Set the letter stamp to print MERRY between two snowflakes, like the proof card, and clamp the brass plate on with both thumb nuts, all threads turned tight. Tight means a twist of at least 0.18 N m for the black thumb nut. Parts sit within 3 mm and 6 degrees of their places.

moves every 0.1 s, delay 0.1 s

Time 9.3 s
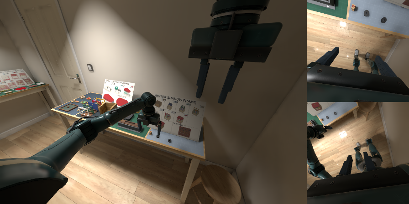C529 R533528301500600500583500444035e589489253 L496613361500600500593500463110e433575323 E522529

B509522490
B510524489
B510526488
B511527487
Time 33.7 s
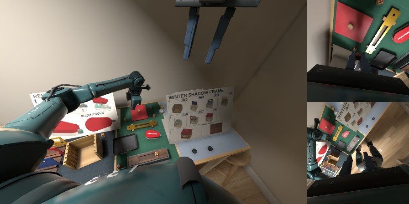C543 R525522306500600500588500453035e586484264 L470618361478597505528511405015e419562318 E515543

L519500468491543501500
L518501468491543501500
L517502467492543501500
L516503468492543501500e502497502
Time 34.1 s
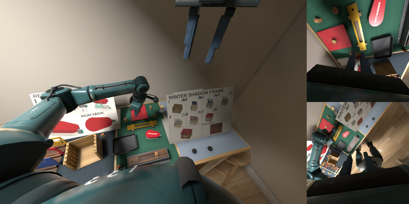C543 R525522306500600500588500453035e586484264 L478618348479598506466499406015e419562318 E515543

L515505468492543502500
L515505468493543502500
L515505468493544502500
L515505469493543503500
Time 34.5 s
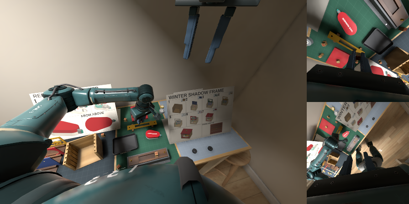C543 R525522306500600500588500453035e586484264 L484619334481598509417489445015e420562318 E515543

L515505469493543503500
L515505468493544503500
L514505469493544503500
L514506470494543503500
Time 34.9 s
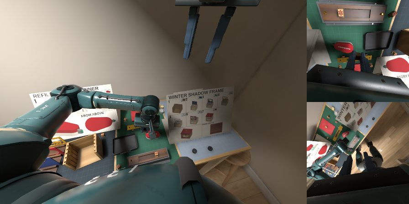C543 R525522306500600500588500453035e586484264 L490621321483598510402482508015e425562320 E515543

L514507469494543503500
L513507469494543503500
L512508470494543504500
L511511473495540504500
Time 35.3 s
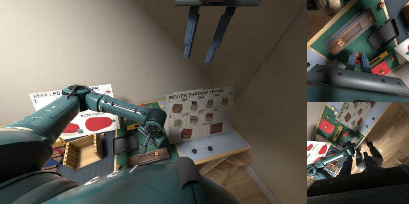C543 R525522306500600500588500453035e586484264 L496624308485598512427481566015e433563322 E515543

L509513478495536503500
L505513487496527502500
L502511494498518502500
L501507498499509501500
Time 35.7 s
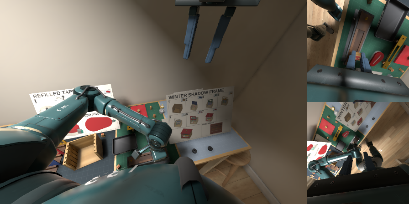C543 R525522306500600500588500453035e586484264 L499628299486598513467483593015e440564323 E515543

hold
hold
hold
hold
L500507502
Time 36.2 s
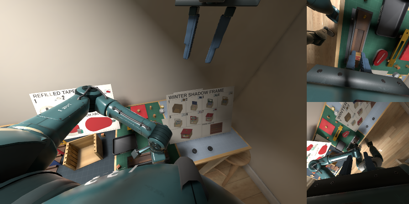C543 R525522306500600500588500453035e586484264 L500631298487598513478484596015e441564323 E515543

L501514503
L501515502501500499500
L500511500
L500508500
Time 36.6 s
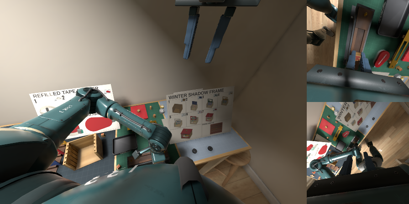C543 R525522306500600500588500453035e586484264 L500635299487598513478484596015e441566322 E515543

L500506500
hold
L501502500
L501502499
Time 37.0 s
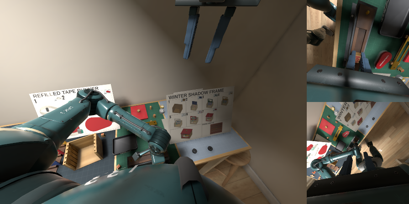C543 R525522306500600500588500453035e586484264 L500638299487598514478484596015e441567321 E515543

L500502497
L500501498499500500500
L500502499497500500500
L501503500493500499500
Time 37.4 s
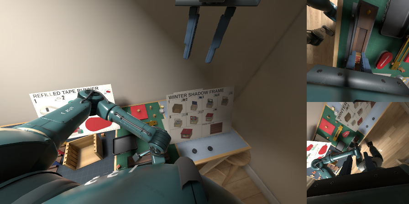C543 R525522306500600500588500453035e586484264 L500638298487598514478484596015e441568321 E515543

L501503501490500497500
L502502502490500497500
L502502502492500498500
L501502502
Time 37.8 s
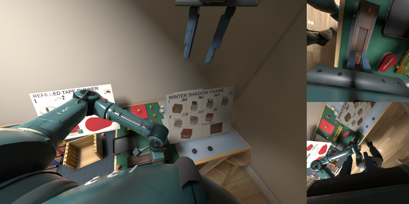C543 R525522306500600500588500453035e586484264 L501639299490599502478496597015e437568321 E515543

L501503501
hold
hold
hold
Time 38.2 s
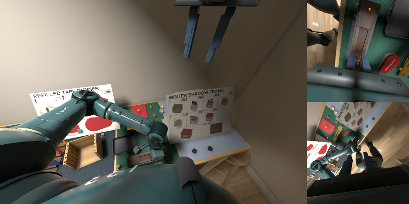C543 R525522306500600500588500453035e586484264 L501640299490600498478500598015e436568321 E515543

hold
hold
L501501501500500500511
hold
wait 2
